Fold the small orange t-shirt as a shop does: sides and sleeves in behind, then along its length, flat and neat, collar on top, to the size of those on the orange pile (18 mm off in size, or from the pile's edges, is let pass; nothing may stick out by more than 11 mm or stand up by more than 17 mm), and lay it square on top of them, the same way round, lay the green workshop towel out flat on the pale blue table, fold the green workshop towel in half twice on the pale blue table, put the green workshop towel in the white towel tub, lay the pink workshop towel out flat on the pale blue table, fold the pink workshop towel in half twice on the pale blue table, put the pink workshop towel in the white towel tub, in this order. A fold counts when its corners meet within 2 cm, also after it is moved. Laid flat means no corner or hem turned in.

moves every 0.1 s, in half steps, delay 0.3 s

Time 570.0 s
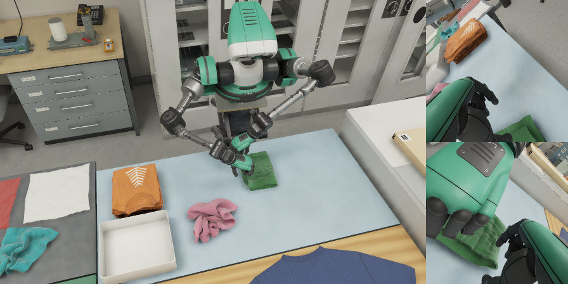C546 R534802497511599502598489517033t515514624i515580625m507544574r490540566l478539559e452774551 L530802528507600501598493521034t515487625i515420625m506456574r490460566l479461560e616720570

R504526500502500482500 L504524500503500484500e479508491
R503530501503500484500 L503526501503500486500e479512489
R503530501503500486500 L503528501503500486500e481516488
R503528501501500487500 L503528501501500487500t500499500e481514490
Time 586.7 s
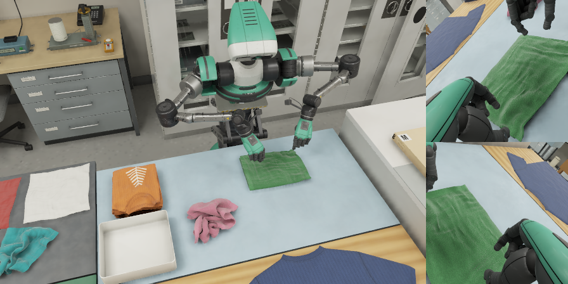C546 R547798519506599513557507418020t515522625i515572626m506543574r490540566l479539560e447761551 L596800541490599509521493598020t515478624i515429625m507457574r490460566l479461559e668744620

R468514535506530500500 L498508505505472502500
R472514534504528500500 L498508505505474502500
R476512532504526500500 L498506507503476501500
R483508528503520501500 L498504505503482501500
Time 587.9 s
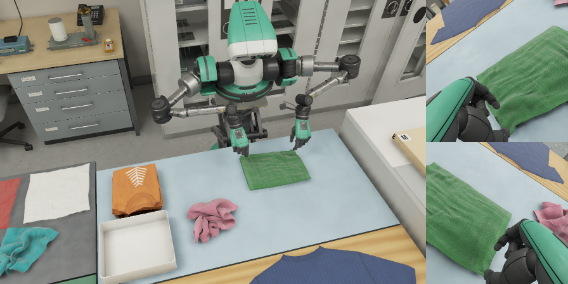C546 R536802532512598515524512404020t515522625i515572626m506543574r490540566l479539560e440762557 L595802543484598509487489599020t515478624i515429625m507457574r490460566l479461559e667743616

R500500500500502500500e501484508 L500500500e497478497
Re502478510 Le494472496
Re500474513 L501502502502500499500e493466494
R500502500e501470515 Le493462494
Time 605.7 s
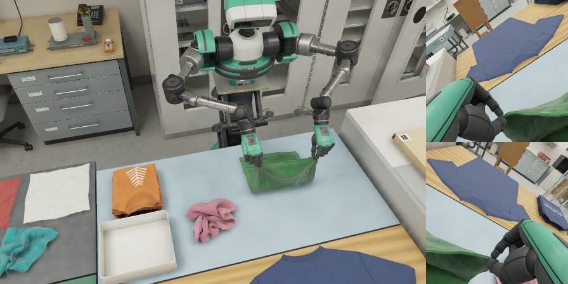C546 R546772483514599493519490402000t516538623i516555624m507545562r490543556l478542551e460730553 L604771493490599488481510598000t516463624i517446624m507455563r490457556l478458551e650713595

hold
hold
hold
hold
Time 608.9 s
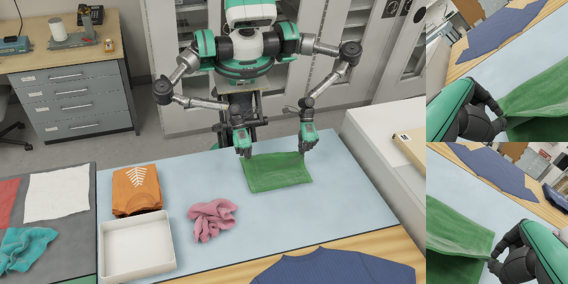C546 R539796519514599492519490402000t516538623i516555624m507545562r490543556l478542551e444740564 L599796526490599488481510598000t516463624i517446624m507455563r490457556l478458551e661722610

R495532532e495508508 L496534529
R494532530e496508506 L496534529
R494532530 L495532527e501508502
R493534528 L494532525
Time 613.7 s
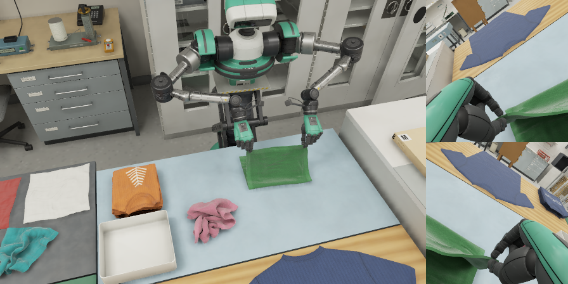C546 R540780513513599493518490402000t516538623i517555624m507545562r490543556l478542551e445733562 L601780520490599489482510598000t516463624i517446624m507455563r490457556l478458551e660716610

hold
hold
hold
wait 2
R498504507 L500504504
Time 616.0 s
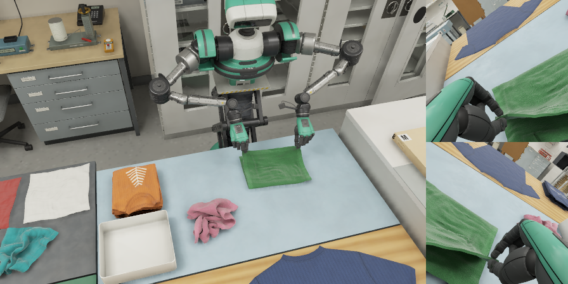C546 R536799530514599493519490402000t516538623i517555624m507545562r490543556l478542551e440742567 L598799537490599487481511598000t516463624i517446624m507455563r490457556l478458551e663724615

R497538520 L496536518
R496538518 L496538518
R497534516498500501500e501512504 L497536516
R497530514e501508502 L497532514
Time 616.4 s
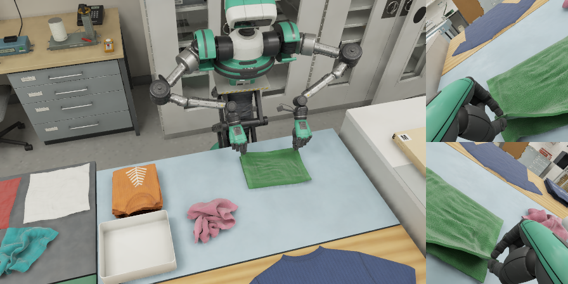C546 R535807534514599493519490402000t516538623i517555624m507545562r490543556l478542551e440745569 L597806540490599487481511598000t516463624i517446624m507455563r490457556l478458551e663727615

R498524511 L499524509
R498520507 L498518507
R500510504 L500510504
hold
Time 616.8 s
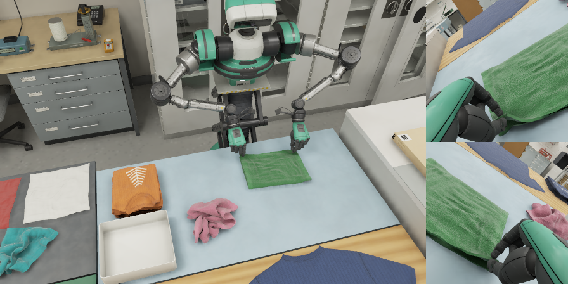C546 R535813537514599492519489402000t516538623i517555624m507545562r490543556l478542551e440747570 L596813543490599487481510598000t516463624i517446624m507455563r490457556l478458551e662730615

hold
hold
R500500500 L501500497502500499500e497492491
R500500500502500499500 L502500493
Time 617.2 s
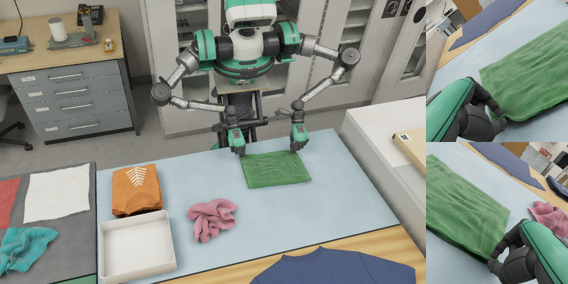C546 R535814538514599492519489402000t516538623i517555624m507545562r490543556l478542551e440748570 L596814544490599487481511598000t516463624i517446624m507455563r490457556l478458551e662731615

hold
hold
hold
hold
Rt501513495i502488495m500500502r500499502l500499501 Lt501485495i502512495m500500502r500501502l500501501
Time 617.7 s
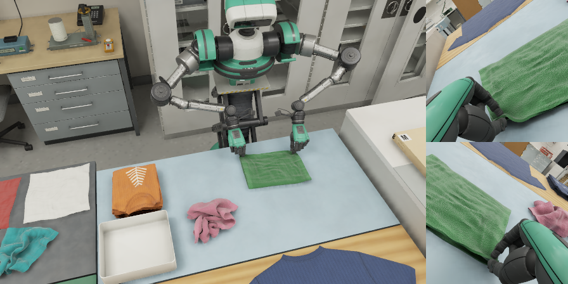C546 R535814538514599493519490402000t516538623i517555624m507545562r490543556l478542551e440748570 L596814543490599488481510598000t516463624i517446624m507455563r490457556l478458551e662730614

Rt500503499i500498499m500499507r500498506l501499503 Lt500496499i500502499m500501507r501504504l501502505
Rt500492501i499509501m500500507r501497506l501497506 Lt499507501i499491501r500502508
R500500500t500491501i499510501m500499508r500499507l501498507 Lt499509501i498490501m500501508r500501507l501501506
Rt500490501i499510501 Lt500509501i499490501
Rt499496500i499504500m500499504r500501503l500500502 Lt500504500i499496500r500500502l500500502
Ri499500500l500500501 Lm499500502r500500501l500500501
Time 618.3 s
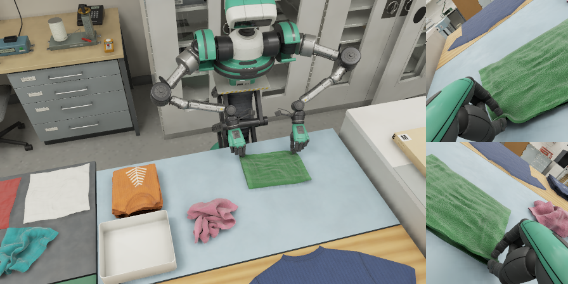C546 R535814538514599493519490402002t516535624i516559625m507544569r490540562l479539556e440748570 L596814543490599488481510598002t515466624i516441625m507456569r490460563l479460556e662730614

Rt500498500i500502500r500500501 Lt500501500i500499500
Lt500502500i500498500
Lt500502500
hold
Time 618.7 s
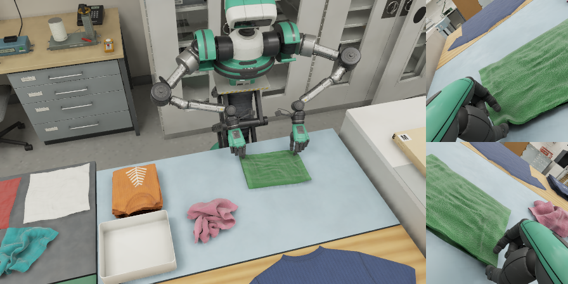C546 R535814538514599493519490402011t515529624i515565625m507543574r490540566l479539559e440748570 L596814543490599488481510598011t515472624i515435625m506457574r490460566l479461559e662730614

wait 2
R499492503t500499500 L499490503t500501500i500499500
R500482504t500498500i500501500 L500482504i500498500
R500472504 L498472507499502498500t500501500
R500468504500496500500t500499500 L500468504501504497500
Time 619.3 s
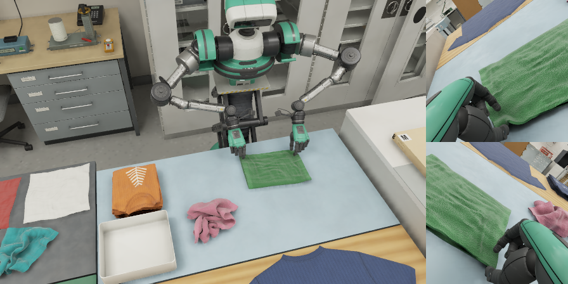C546 R535814538514599493519490402014t515527624i515567625m507543574r490540566l478539560e440748570 L596814543490599488481510598014t515474625i515433625m506457575r490460566l479461559e662730614

R504464499503488501500 L499466503504512499500
R508464493503480503500i500501500 L502470499506520500500t500501500
R513466483506474504500 L502472499506526500500
R517468477506472504500t500499500 L504474499506528500500
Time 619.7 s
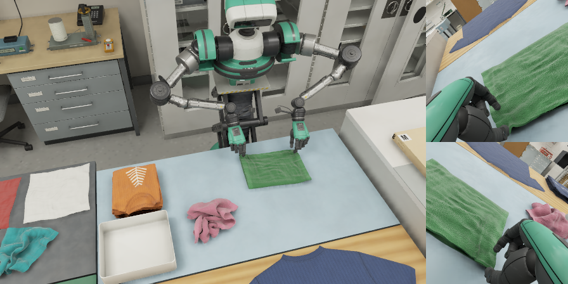C546 R535809538514599493520490403016t515525624i515568625m507543574r490540566l478539560e438745570 L596809544491599489483510598015t515475624i515432625m506457575r490460566l479461559e663727617

R524470468506472504500 L504476499506528500500
R529474464506474504500e519474476 L505478496508526499500
R532478460505476502500e524476474 L503484497506524500500
R532482460505478502500e526480473 L505488496506522498500
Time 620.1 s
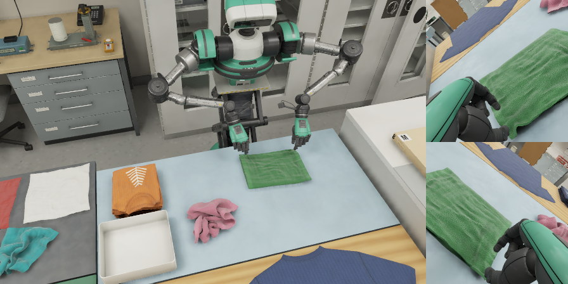C546 R537802535512599499537495407017t515525624i515569625m507543574r490540566l478539560e439740568 L597803544490599495501505600016t515475624i515431625m506457575r490460566l479461559e665724621

R525488465505482502500e524488478 L504494499504518499500
R520492473503488501500e520492484 L503496497502512499500
R512494485500494500500 L501498497503506501500e501502502
L500500500
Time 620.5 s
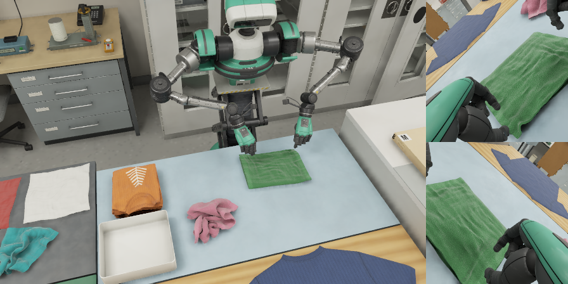C546 R544799527509600504552499415017t515524624i515569625m507543574r490540566l478539560e444736563 L598800544491600501517501599016t515475624i515431625m506457575r490460566l479461559e665721622

hold
hold
hold
R500498500
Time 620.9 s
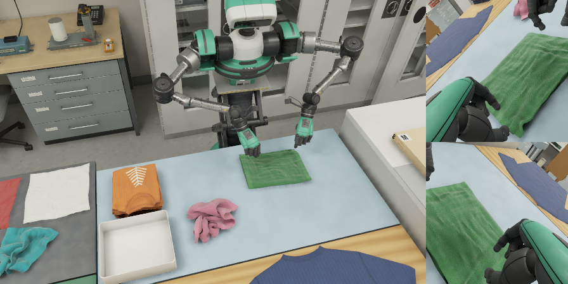C546 R545798525508600505555500417017t515524624i515569625m507543574r490540566l478539560e445736562 L598800543490600503521499598016t515475624i515431625m506457575r490460566l479461559e665722622

Re497504499 L500498500e501506502
Re497510497 Le504512505
R500498500e496516495 L498498501e505520507
Re493518494 L498496501e505526509
Re493522494 Le506530511
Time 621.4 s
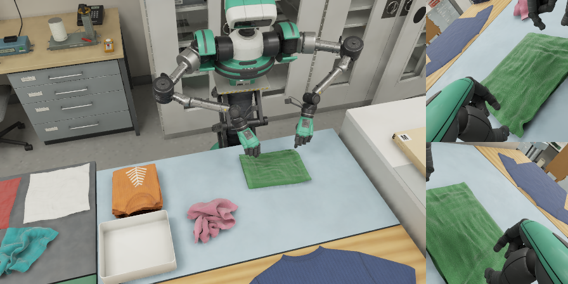C546 R545798525508600505555500417017t515524624i515569625m507543574r490540566l478539560e445737562 L598800543491600502521500598016t515475624i515431625m506457575r490460566l479461559e665723623

Re493526492 Le506534511
Re494528489 Le505536509
Re493532488 Le507540508
Re493534488 Le507544508
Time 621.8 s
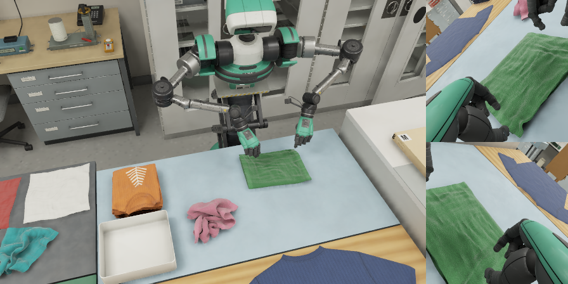C546 R545798524508600505555500417017t515524624i515569625m507543574r490540566l478539560e444741560 L598800544491600502521500598016t515475624i515431625m506457575r490460566l479461559e666728624

Re495532487 Le507546508
R501498502e495532487 Le506546504
Re498530488 L498498501e505542502
R499500503e498528488 L498500501e504536500
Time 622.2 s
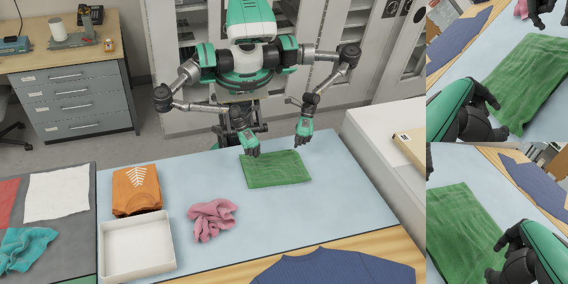C546 R545798524508600505555500417017t515524624i515569625m507543574r490540566l478539560e443748558 L598800543491600502521500598016t515475624i515431625m506457575r490460566l479461559e668737626

R500498500e498520490 Le503528501
Re499518492 L500502500
R502498499
hold
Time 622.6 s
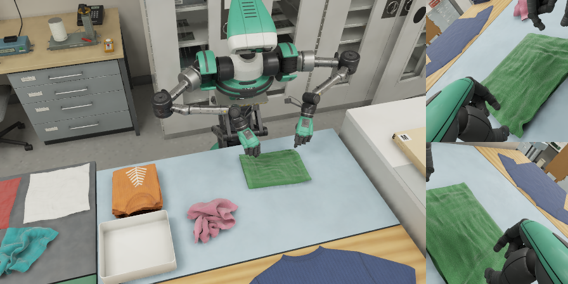C546 R545798525508600505555500417017t515524624i515569625m507543574r490540566l478539560e443753555 L598800544491600502521500598016t515475624i515431625m506457575r490460566l479461559e669745627

hold
R498502501
hold
hold
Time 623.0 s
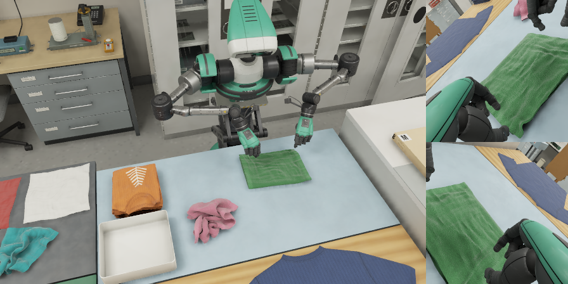C546 R546797525508600505555500417017t515524624i515569625m507543574r490540566l478539560e443754555 L598800544491600502521500598016t515475624i515431625m506457575r490460566l479461559e669746627

R506500493500494500500 L500500500500506500500t500501500i499499500
R514500486500490500500 L500500500500510500500t500502500i499498500
R523498476500484500500 L499498498499514498500i500498500
R532498471498480501500 L497498497499518498500t500502500i500497500
R536496465498476501500 L497498497497522499500
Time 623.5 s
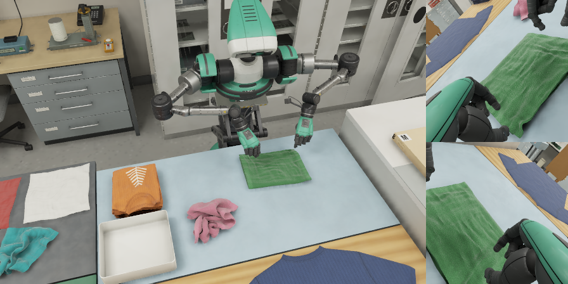C546 R546798524508600505557500418017t515524624i515569625m507543574r490540566l478539560e444754554 L598800544491600503523500597017t515476624i515431625m506457575r490460566l479461559e669746627

R543496465498472501500 L497498497498526501500t501503500i500497500
R544496464498472501500 L499498498499526498500
R545498466498472501500 L499498496499526498500t500503500i500498500
R544498469497472499500 L497498497499526498500
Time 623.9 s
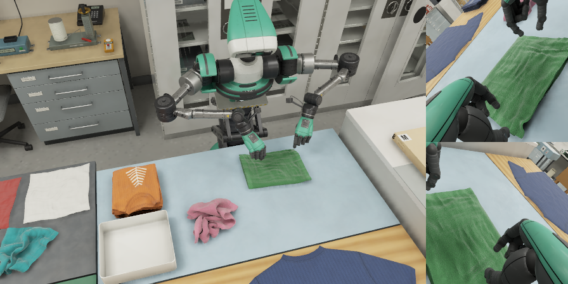C546 R552797518506600506568500427017t515524624i515569625m507543574r490540566l478539560e450755550 L597800543492600503536500593020t514478624i515428625m506457575r490460566l479461559e669746626

R545498473497472499500 L497498497500526500500t500502500i500498500
R545498477498472501500 L499500498499526498500
R546500479498472501500 L499500498497526499500t500502500i500498500
R545500483498472501500t500505499i500496499m499500499r500500499l500500499 L499500498497526499500t500502500i500498500
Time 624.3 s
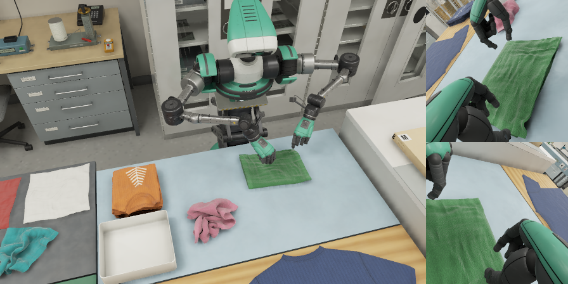C546 R561797511505600506581500442017t515524624i515569625m507543574r490540566l478539560e459755546 L597799542494600504552500585024t515481624i515426625m506457575r490460566l479461559e669746625

R546500485498472501500t501500500i499500500m499500500r500500501l501500500e550498486 L499498496497526499500t500503500i500498500
R547500489498472501500t500504499i500496499m500500499r500500499 L500500496498526501500i500498500
R548500491496474500500t500498501i500502501m500500501r500500501 L501500497497526503500t500503500i500498500
R549502495496476500500 L503504497496526506500i500498500
